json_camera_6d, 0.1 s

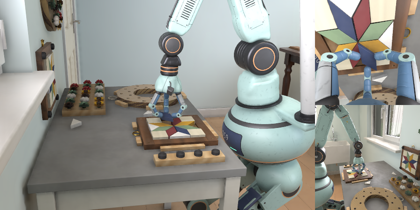R 32 38 1130, -4 95 30, -88 -18 43, 37, tips 0 -27 133, 23 13 133, -23 13 133. Base. Camera 443, 1 -95 -32
{"arm": {"position": [0.032, 0.038, 1.130], "rotation": [-0.468, 0.247, -0.848, -0.883, -0.179, 0.435], "gripper": 0.037, "thumb": [0.000, -0.027, 0.133], "index": [0.023, 0.013, 0.133], "middle": [-0.023, 0.013, 0.133]}, "base": [0.000, 0.000, 0.000]}

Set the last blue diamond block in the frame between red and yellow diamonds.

{"arm": {"position": [0.035, 0.043, 1.135], "rotation": [-0.464, 0.247, -0.851, -0.885, -0.177, 0.431], "gripper": 0.022, "thumb": [0.000, -0.024, 0.132], "index": [0.018, 0.010, 0.131], "middle": [-0.019, 0.012, 0.131]}, "base": [0.000, 0.000, 0.000]}
